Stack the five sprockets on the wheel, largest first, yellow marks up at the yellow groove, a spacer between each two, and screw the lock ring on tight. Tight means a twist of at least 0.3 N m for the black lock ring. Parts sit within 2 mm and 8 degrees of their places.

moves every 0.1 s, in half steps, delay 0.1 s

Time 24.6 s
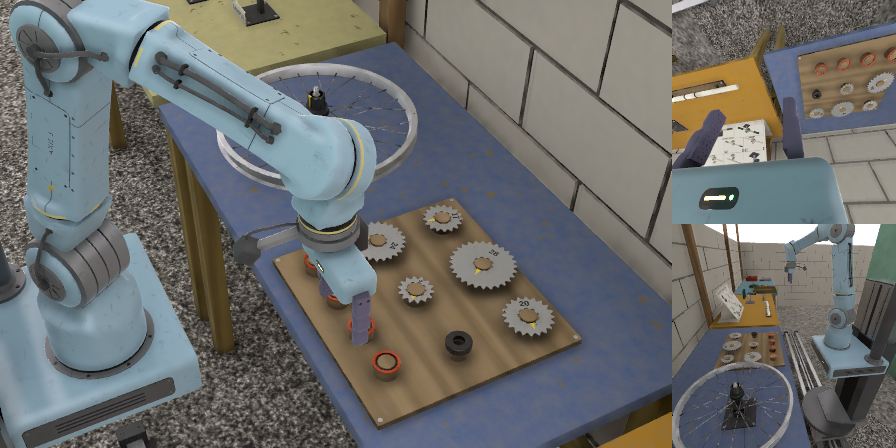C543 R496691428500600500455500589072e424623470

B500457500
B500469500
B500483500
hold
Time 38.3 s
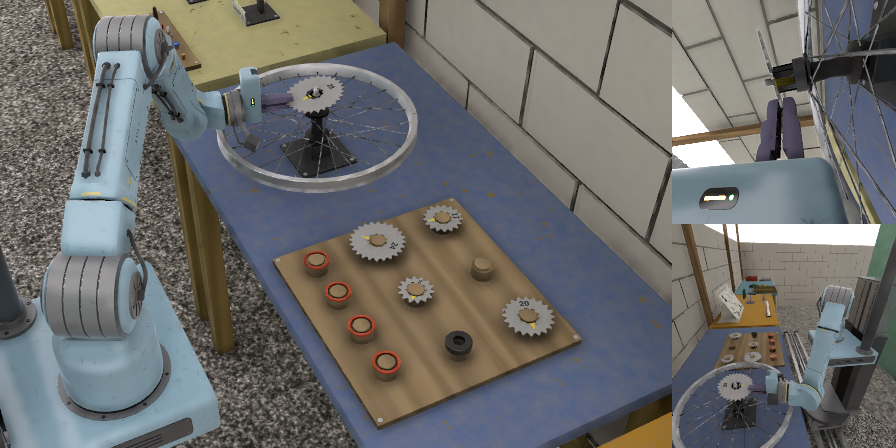C543 R477747616597501523499600499002e418681556

R504468499
R502460501
R500462500
R500472500
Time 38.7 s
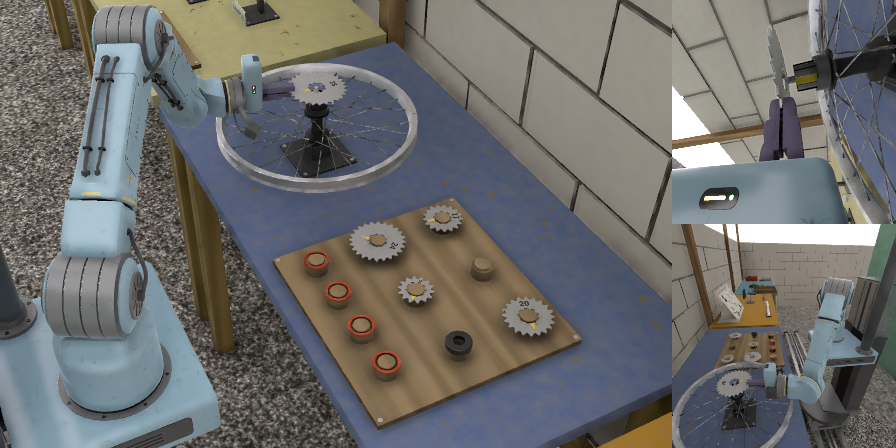C543 R478741616597503522497600498001e418676554

R500482500
hold
hold
hold
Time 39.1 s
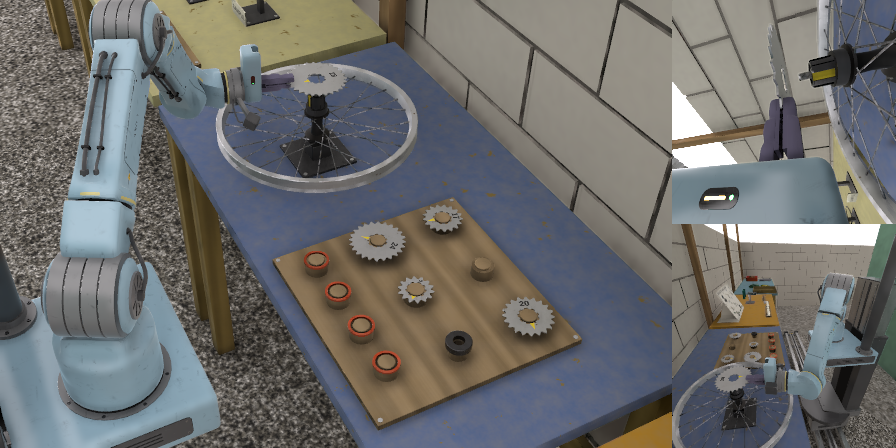C543 R478737616597503522497600498001e418673552

R500506500
R498512499
R498522499500498500500
R498528499
R500532500
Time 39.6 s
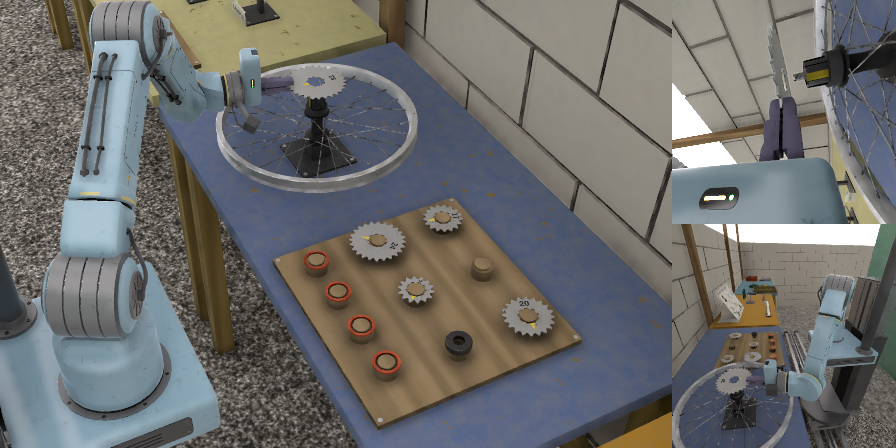C543 R478740616597503523497600498001e418675553

R499528502
R500526500
R500524500
R498524499
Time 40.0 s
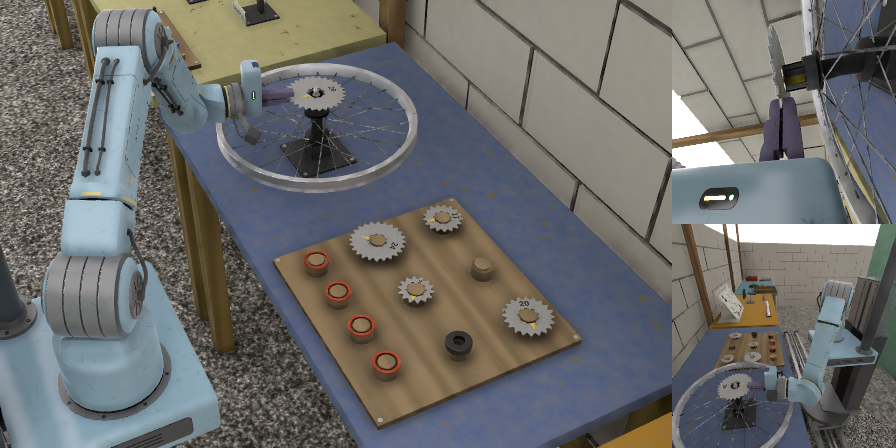C543 R478746616597503523498600498001e418680555

R498520499
R498514499
R498508499e508504500
Re508502500
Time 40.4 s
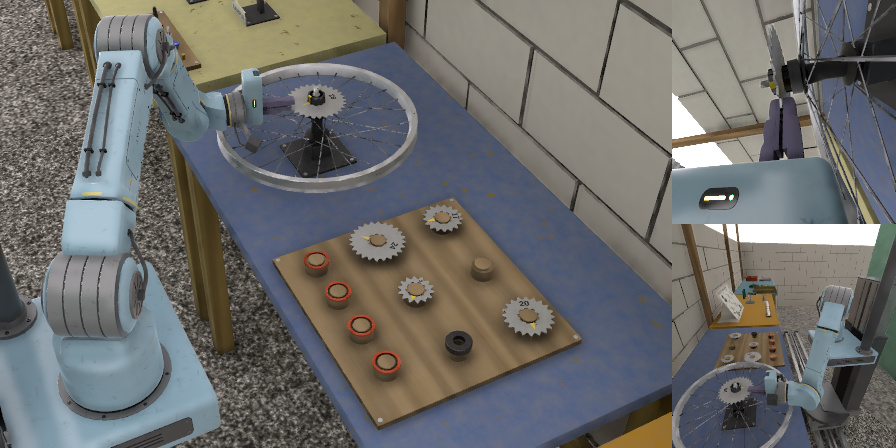C543 R478750616597503523497600498001e418683557

hold
hold
R498500499500500500540
R498500499500500500540
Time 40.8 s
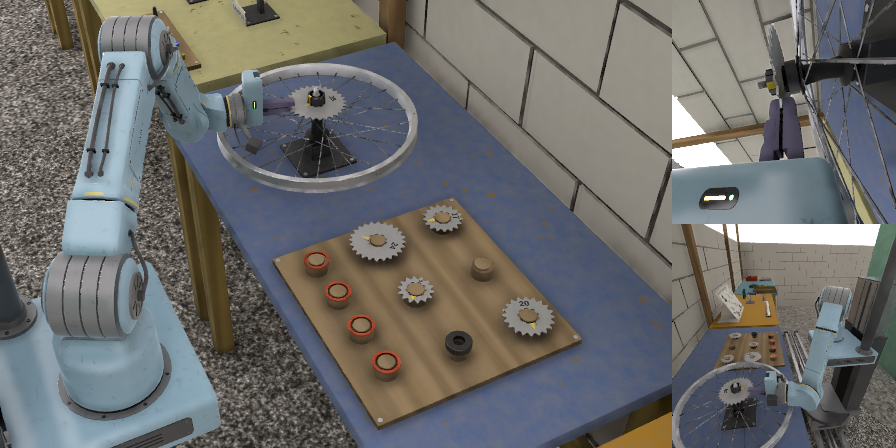C543 R478751616597503523497600498001e419683557

R498500499500500500540
R500500500500500500537
hold
hold
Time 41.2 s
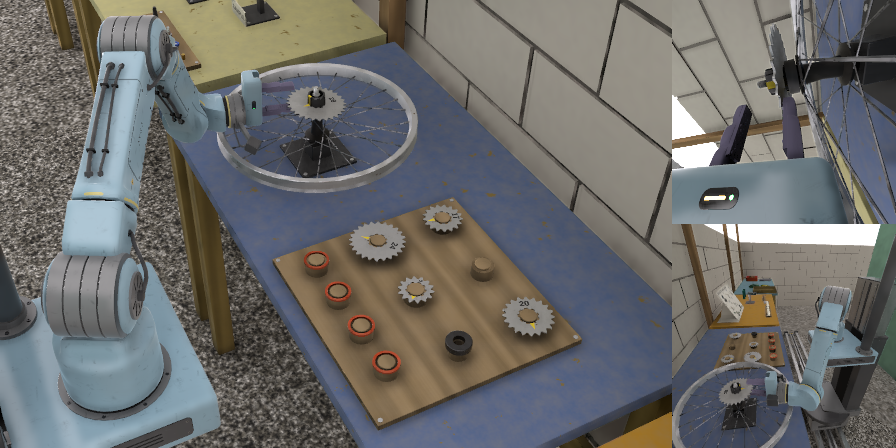C543 R477751616597503523497600498046e419683557

hold
hold
R498500499
R492498498
R483494493
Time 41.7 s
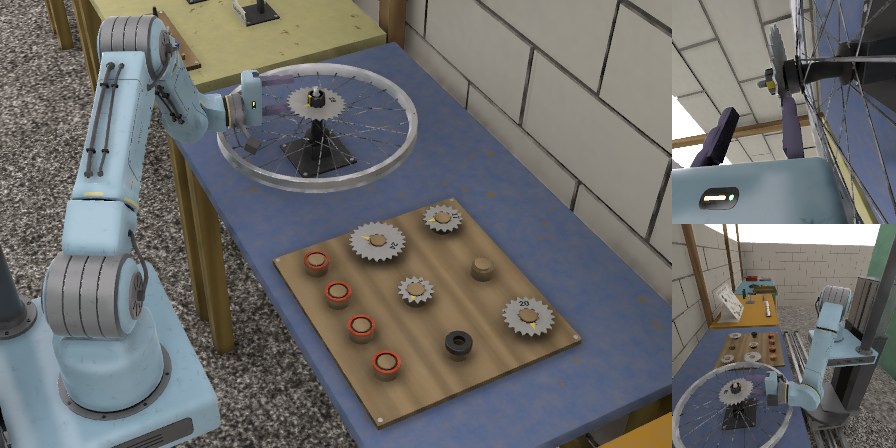C543 R477751616597503523497600498054e419683557

R474488489499498502500
R476482481498496508500
R483478471496492514500
R492478461495486519500
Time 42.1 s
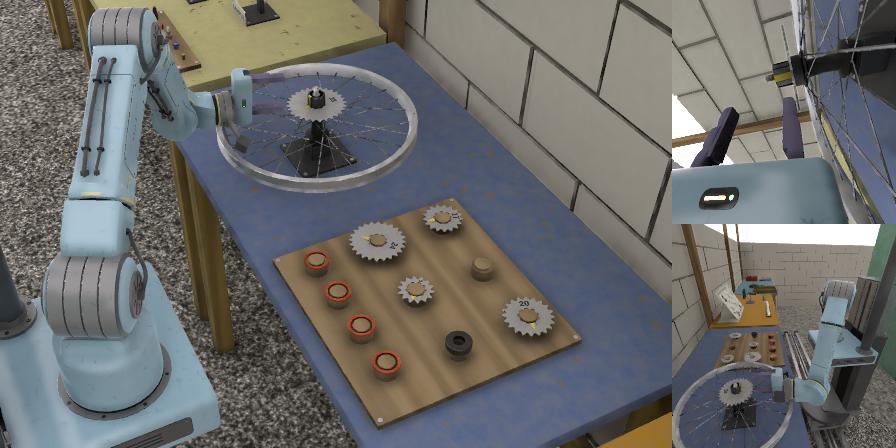C543 R472748613596507526493600497054e416678555

R503482451491482525500
R511488445490478528500
R511492443488478528500
R510496441486478529500
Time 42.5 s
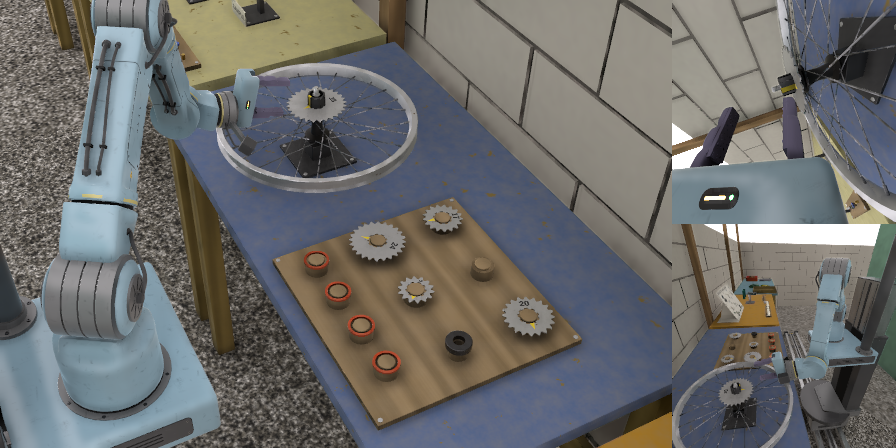C543 R473745602589527538476596488054e423662545

R512500441486478529500
R514502442484478527500
R512502439484478527500
R510504439482478526500
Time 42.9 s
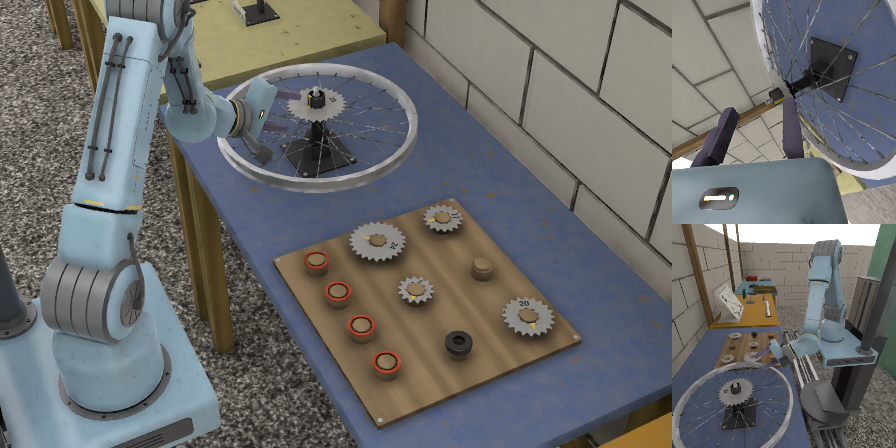C543 R476745589574549547460587473054e433648530

R511506437481478526500
R510508439481478524500
R512508439479478523500
R513510437477478523500
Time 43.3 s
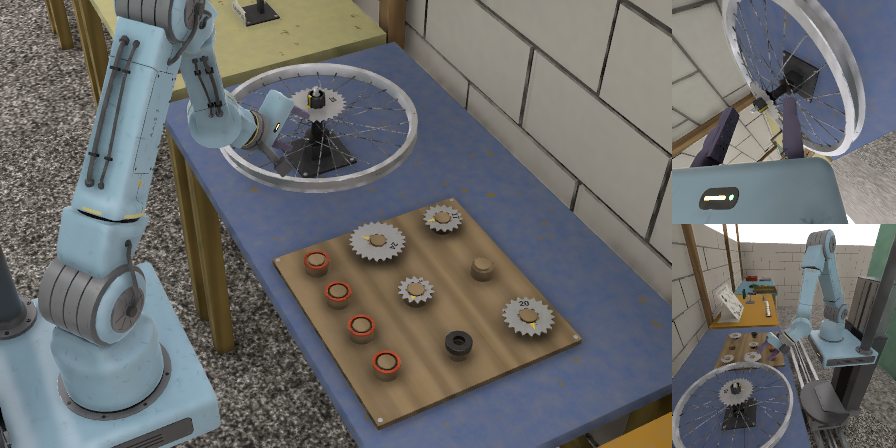C543 R478747573552570549450571451055e442638513

R511512437478478521500
R511514437478478521500
R513516437476478520500
R511518437474478520500
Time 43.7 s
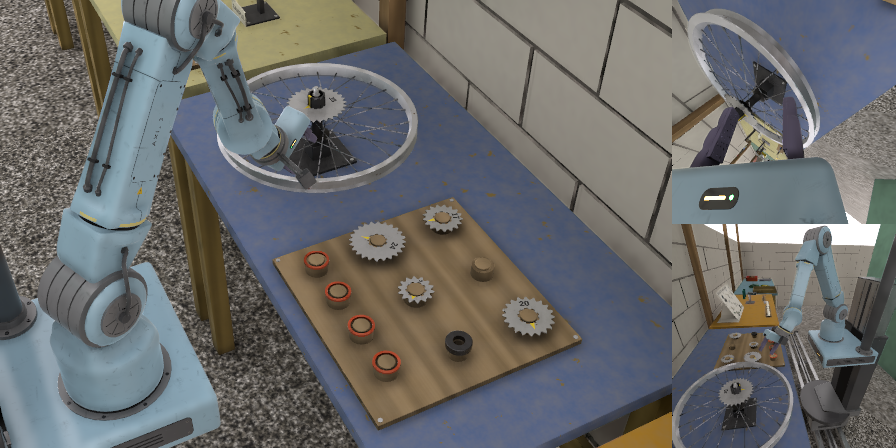C543 R480749561535583544450556434055e446635504

R511518437474478518500
R511520437475478516500
R513524437473478515500
R512528439471478515500
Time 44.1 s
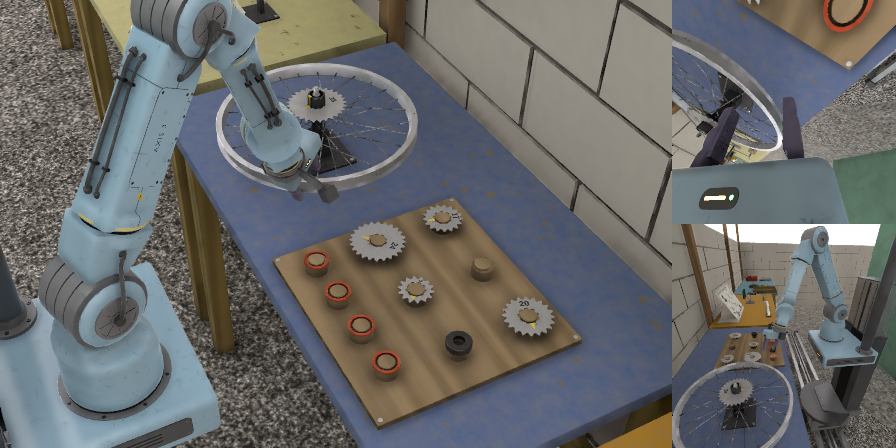C543 R483754547517594530457535417054e450634499

R510530439472478513500e506512522
R510532441472480511500e509516529
R510536447473480509500e517522529
R511540453477484508500e521524529
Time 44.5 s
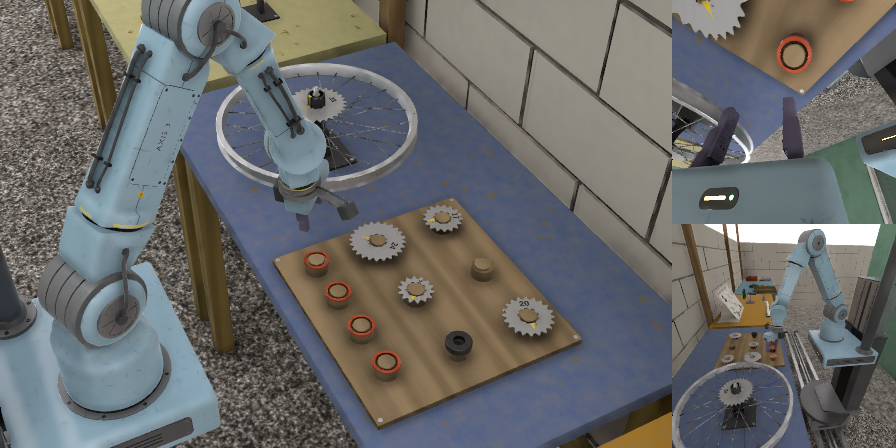C543 R485760534504599512469512406054e453637502

R507538460482488505500e520524524
R503530472489492503500e518518517
R503520482
R502512492
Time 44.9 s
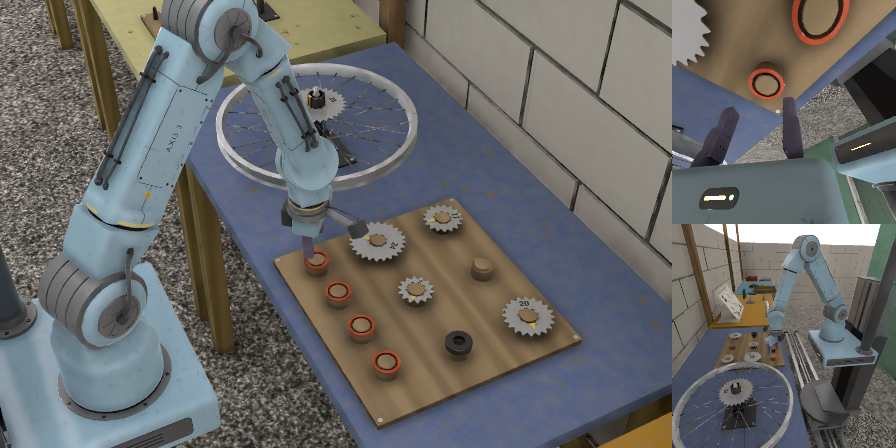C543 R486768526500600500476500403055e458642508

hold
hold
hold
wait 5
R502508501
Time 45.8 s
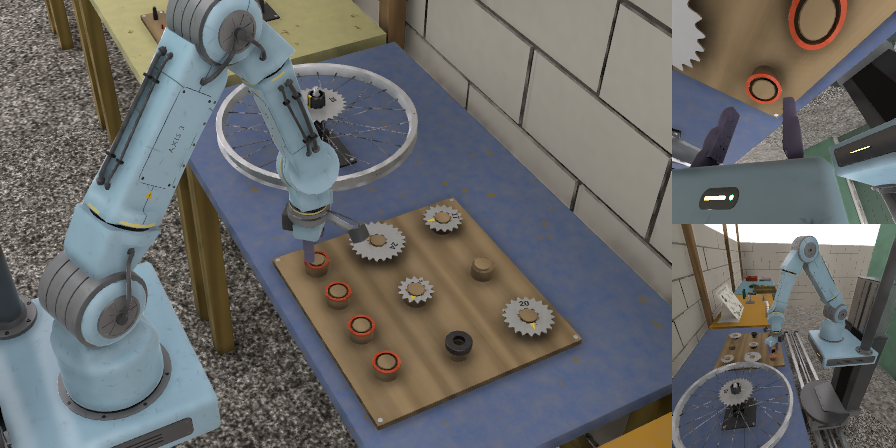C543 R486769526500600500476500403055e459643508

R502518501
R501530502498500499500
R501532502
R501526502
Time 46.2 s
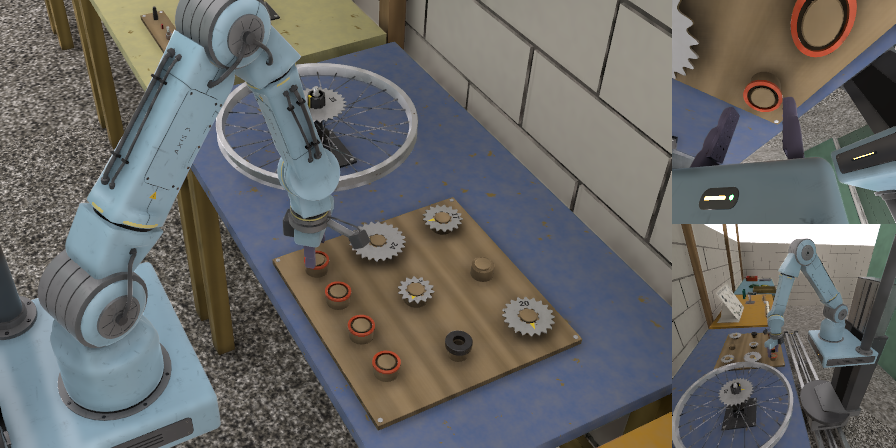C543 R487773526500600499476499403055e461645510

R502516501
hold
hold
hold
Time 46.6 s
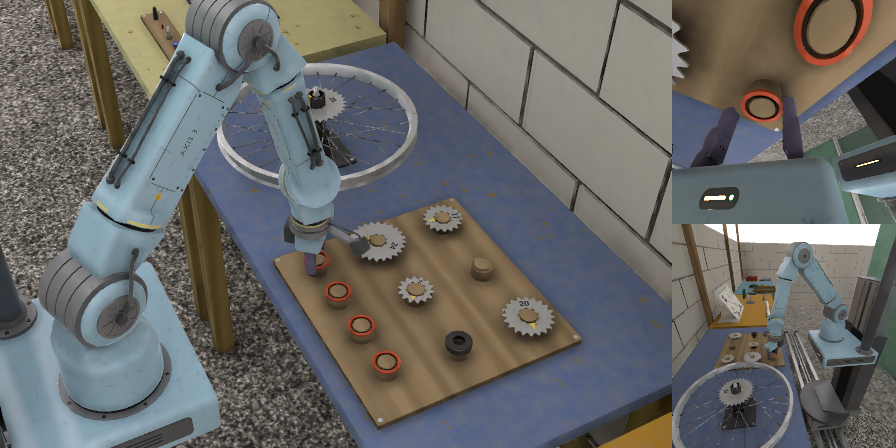C543 R487776526500600499476499403055e464648512

hold
R500500500500500500460
R500500500500500500460
R500500500500500500460
R500500500500500500460
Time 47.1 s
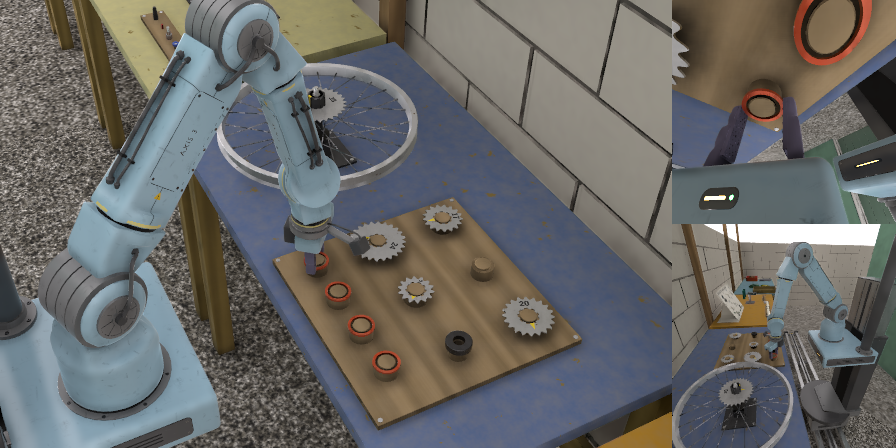C543 R487776526500600499476499403043e464648512

R500500500500500500490
R500500500500500500490
R500500500500500500490
hold
R500496500
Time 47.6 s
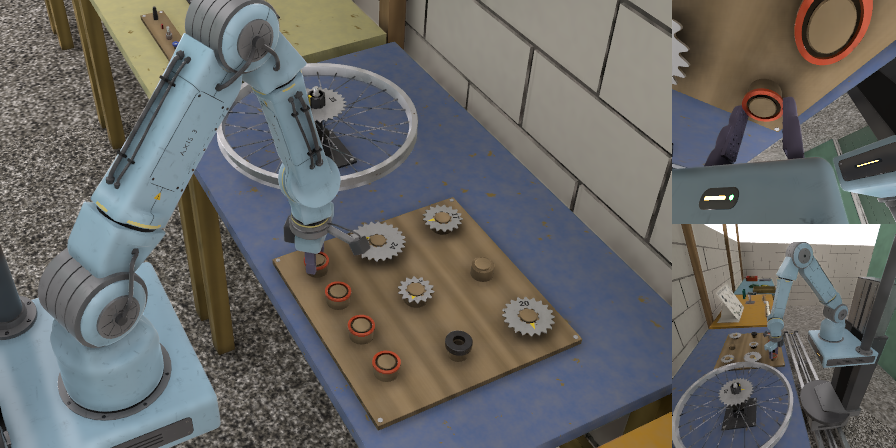C543 R487776526500600499476499403042e464648512

R501486502
R500472508
R499454520500502500500
R499440535500504500500
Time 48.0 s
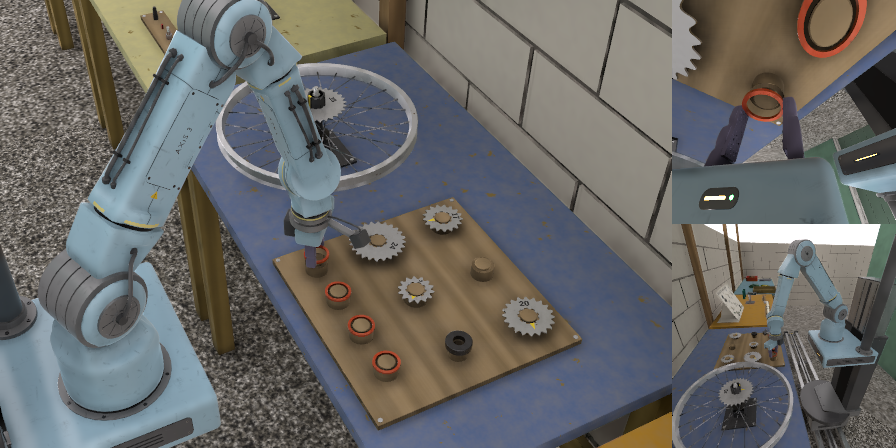C543 R487772527500600499476499403042e461646511

R500432554500506500500
R500430568500508500500
R499436581500508500500
R499442589500508500500e460498524
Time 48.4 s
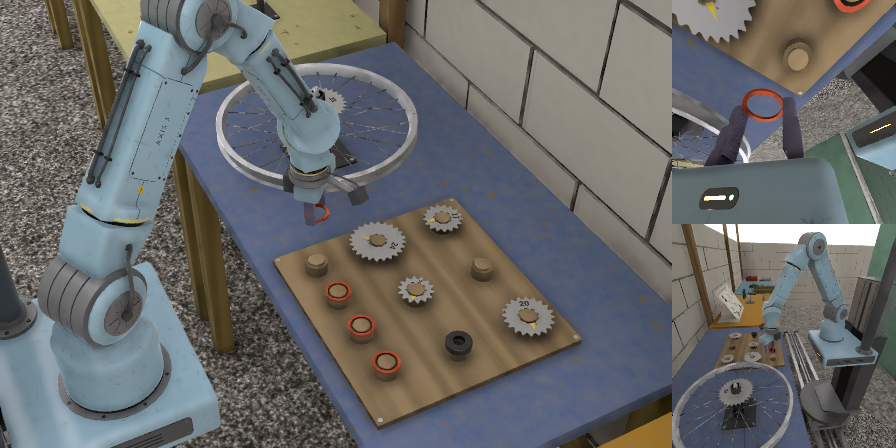C543 R487755543500600500470500404042e449639511

R500448593500510500500e467506530
R499452595500510500500e479512532
R500456599500508500500e484518535
R500460599500508500500e489524541
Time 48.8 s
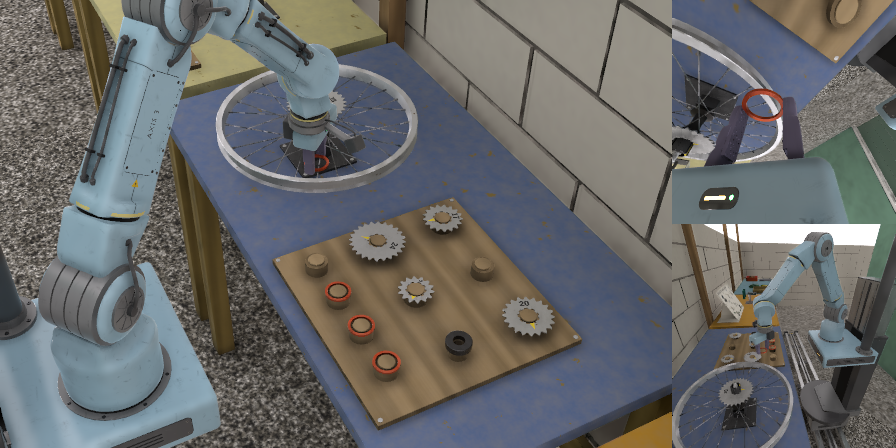C543 R487745561500600500464500407042e444641516

R499464601500508500500e494530546
R501468602502508501500e497536549
R501472604502508501500
R500474606500508500500
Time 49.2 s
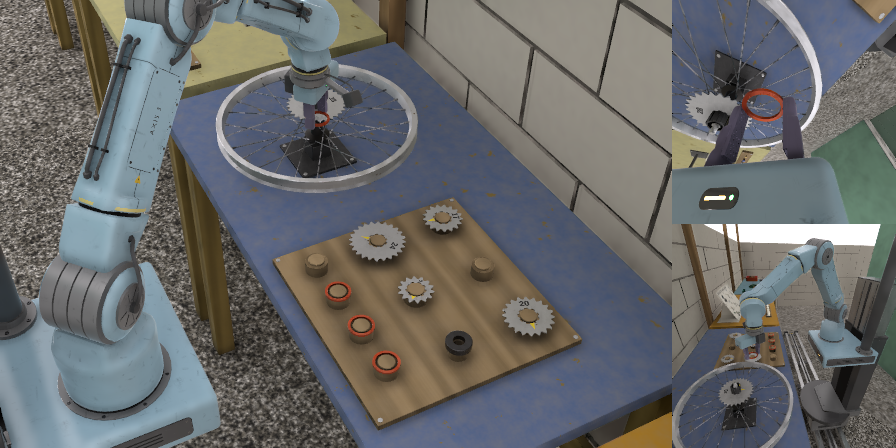C543 R487738583500600500459500409042e442647525

R500482606500508500500
R499490601502508501500
R499500589502506501500
R500510570500504500500
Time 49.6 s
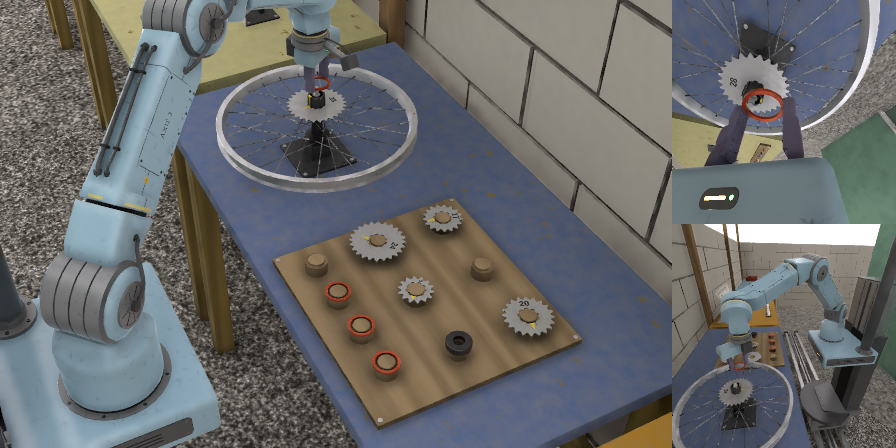C543 R487734605500600500453500412042e444660538

R502518546500502500500
R501520525
R502514509
R501508502
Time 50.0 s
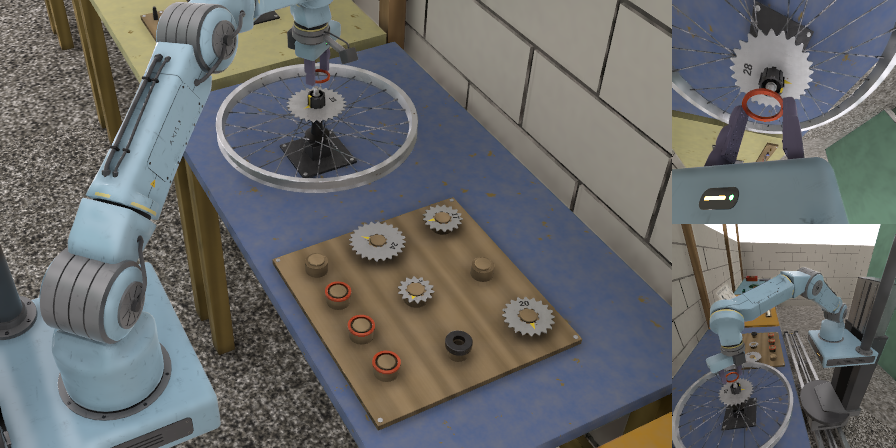C543 R487738614500600500452500412042e446671545

hold
hold
hold
R499504498
R495506496
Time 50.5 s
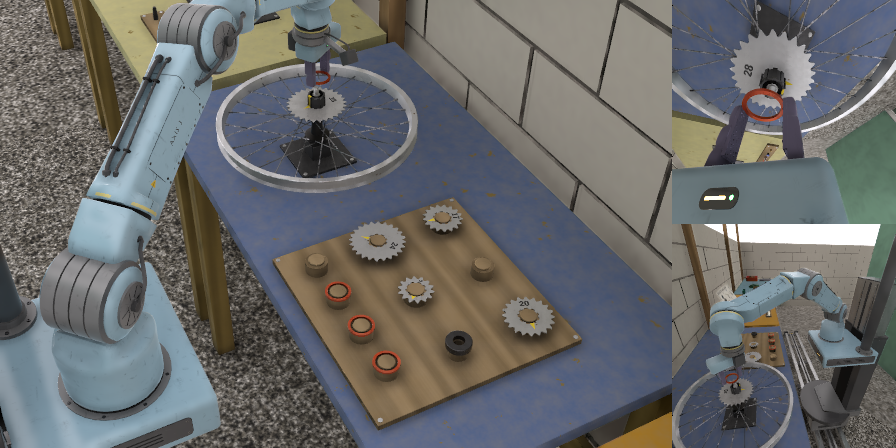C543 R487739614500600500452500412042e446672545

R492508498
R494510498
R496510499
R497508497
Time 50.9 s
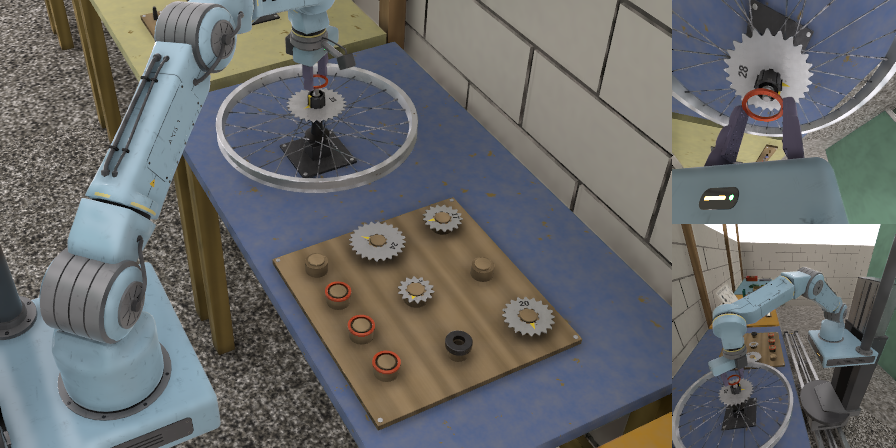C543 R486741614500600500452500412042e445671545

hold
R500500500
hold
hold
R500506500499500498500
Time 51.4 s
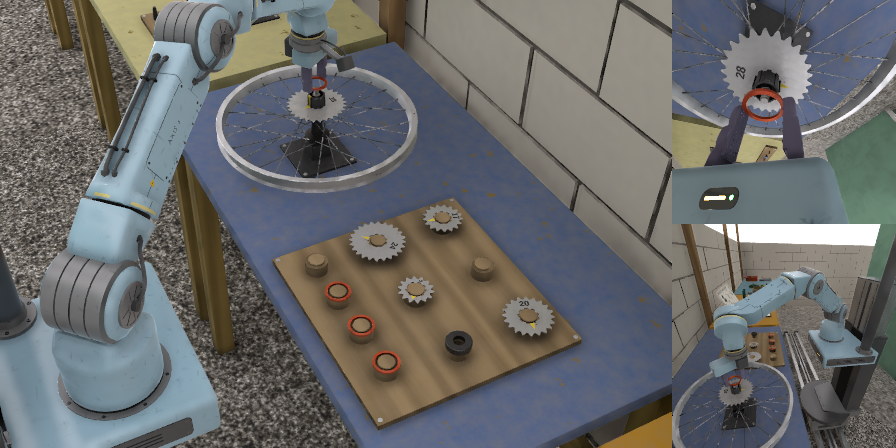C543 R486741613500600500452500412042e445671545

R502512501
R500522500
R500528500
R499530502
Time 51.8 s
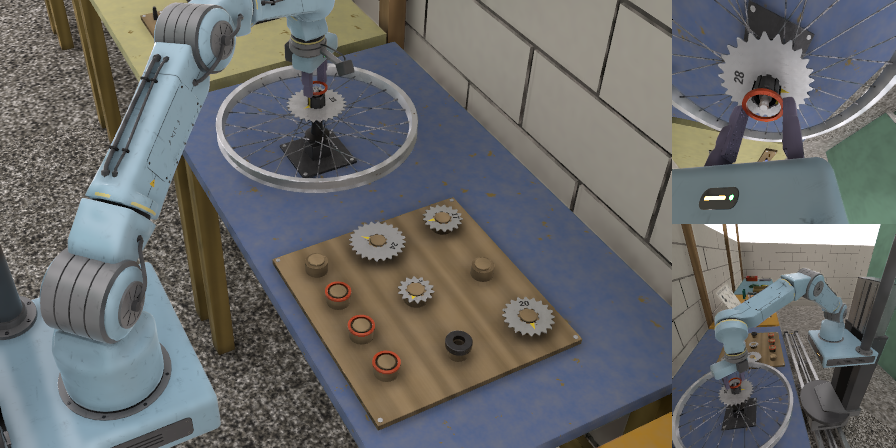C543 R486745613501600499452500412042e445672546

R500528500e495512509
R500526500
R500524500
R502518501
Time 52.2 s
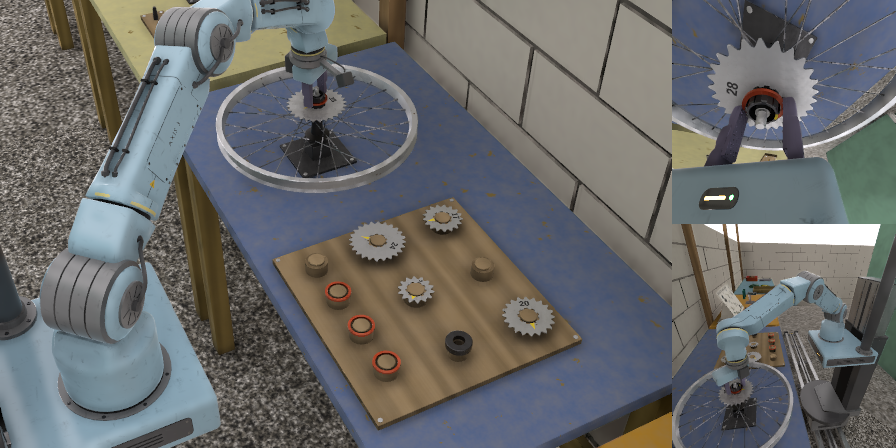C543 R486751614501600499452500412042e445675548

R500512500
hold
hold
R500504500500500500510
R500502500500500500509
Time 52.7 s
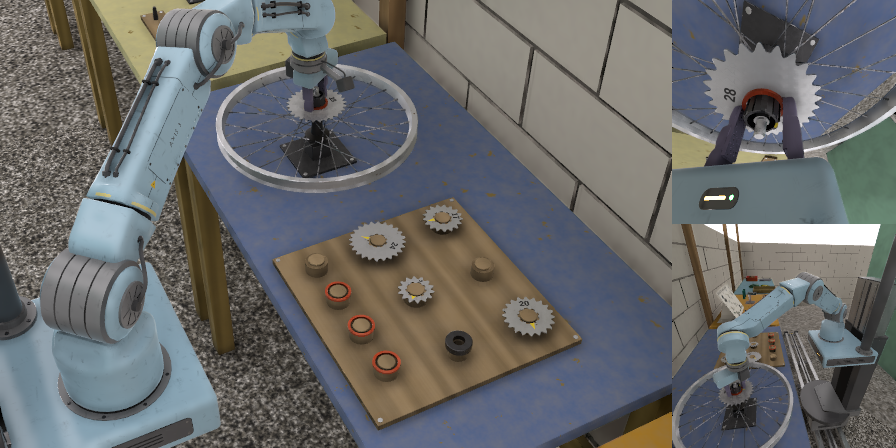C543 R486753614501600499452500412042e445675548

hold
hold
hold
R500494500
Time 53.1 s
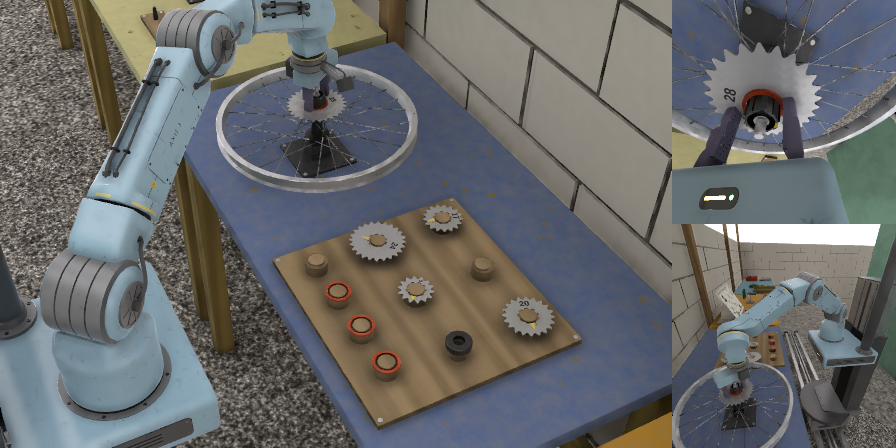C543 R486753614501600499452500412051e445675548

R499482498
R498464491502504499500
R499456481505506497500
R503456466508512494500
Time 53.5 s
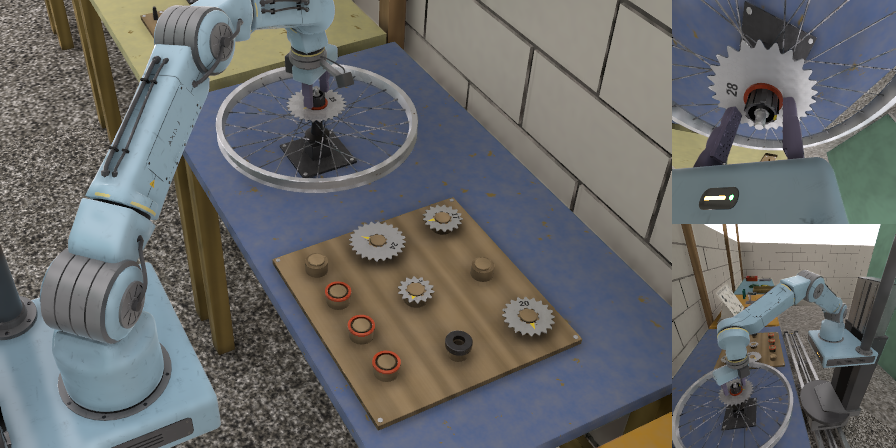C543 R486749613502600500451501413051e444673546

R505466450513518491500
R506480433516522488500
R506496423518526486500
R507508421518528486500
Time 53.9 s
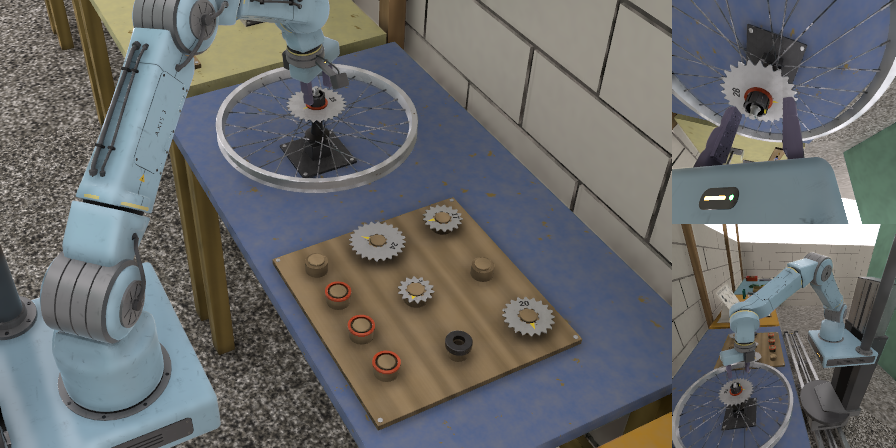C543 R487741600510599510440514421051e438653534

R508516417519528484500e463450459
R508522417517528482500e461460467
R508526417516530479500
R510528418514528479500
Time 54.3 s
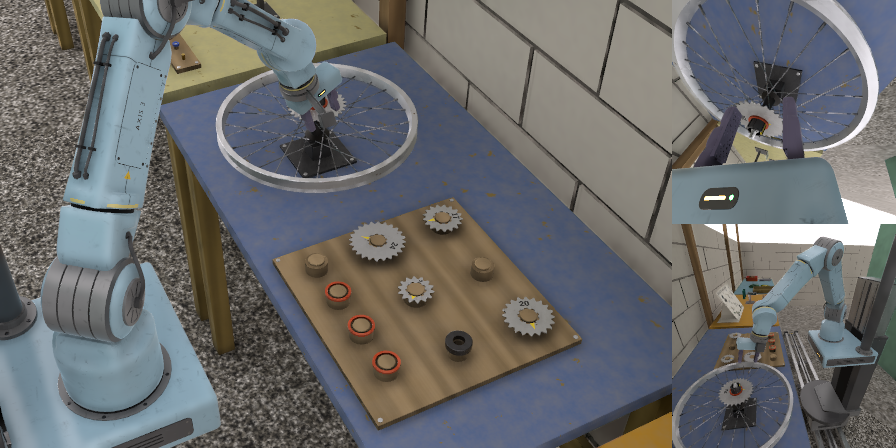C543 R488745582525595520427532440051e431644526

R511532420513528481500
R511536420512528478500
R513540423510528478500
R514544425510530478500
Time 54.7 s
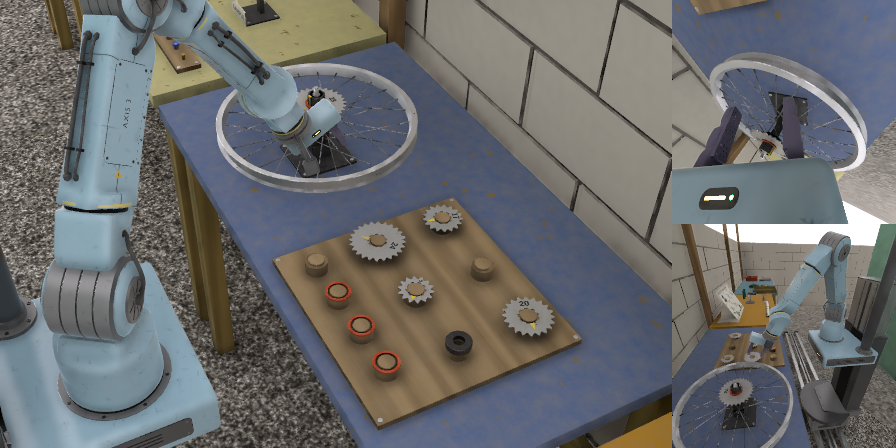C543 R490751567542588522423547458051e427643525

R517546428508528477500
R518552432506528477500
R521554439506526477500e508554554
R520552449505520483500e518554548
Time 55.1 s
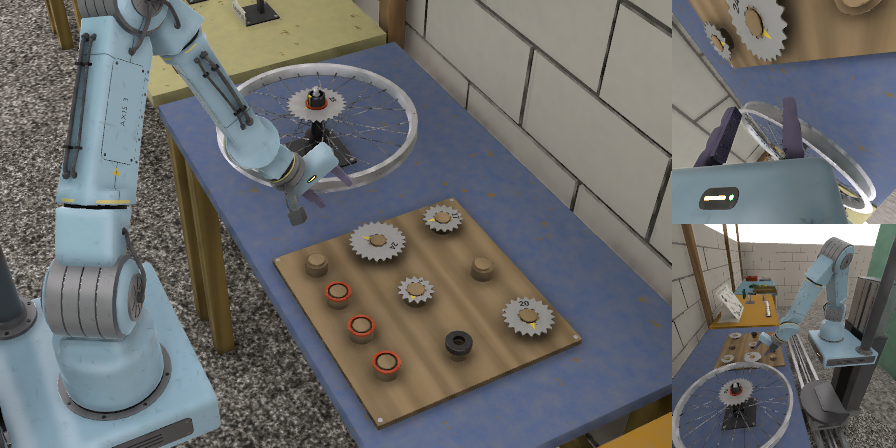C543 R494761551560578517425563478051e425650533

R517544461503514488500e520548541
R511532476500508492500e515536527
R507520489e510522515
R503508497500502500500
